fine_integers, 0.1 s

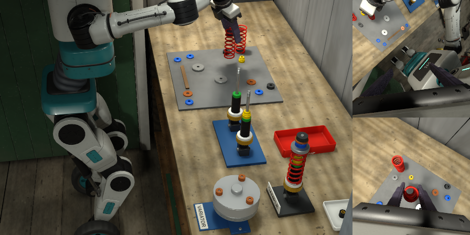R 606 -7 141, 32 13 -94, 37 -93 0, 44. L 276 92 466, -28 -31 -91, -51 -76 42, 128. Base. Camera 76 -1685 1124, 14 77 -62, 98 -18 -1
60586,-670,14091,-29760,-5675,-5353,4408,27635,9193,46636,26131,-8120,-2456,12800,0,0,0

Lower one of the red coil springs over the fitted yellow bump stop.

59797,-5167,16794,-30150,-4251,-5293,3404,27622,9175,46635,26140,-8124,-2454,12800,-5,0,0
